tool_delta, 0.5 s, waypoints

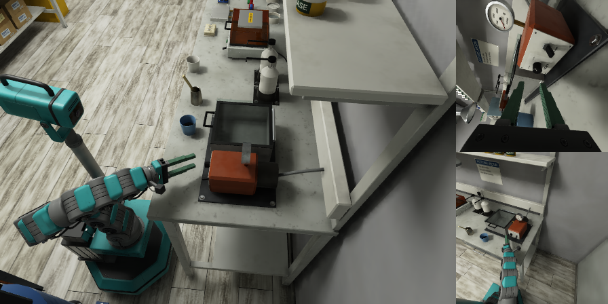R -117 791 553, 83 21 52, -7 96 -27, 33. Camera 1715, 1 80 60, 100 -1 0

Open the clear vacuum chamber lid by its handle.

R519398478
